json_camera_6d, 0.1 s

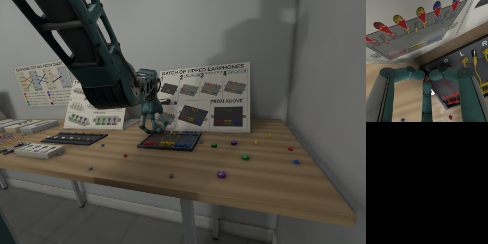R -121 47 717, 10 95 30, 24 27 -93, 12, tips 0 -15 136, 12 7 135, -12 7 135. Base. Camera 255, -10 -95 -30
{"arm": {"position": [-0.121, 0.047, 0.717], "rotation": [0.967, -0.159, 0.198, 0.236, 0.270, -0.934], "gripper": 0.012, "thumb": [0.000, -0.015, 0.136], "index": [0.012, 0.007, 0.135], "middle": [-0.012, 0.007, 0.135]}, "base": [0.000, 0.000, 0.000]}

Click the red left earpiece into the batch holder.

{"arm": {"position": [-0.121, 0.047, 0.717], "rotation": [0.967, -0.159, 0.198, 0.236, 0.270, -0.934], "gripper": 0.017, "thumb": [0.000, -0.018, 0.136], "index": [0.014, 0.009, 0.135], "middle": [-0.014, 0.008, 0.135]}, "base": [0.000, 0.000, 0.000]}
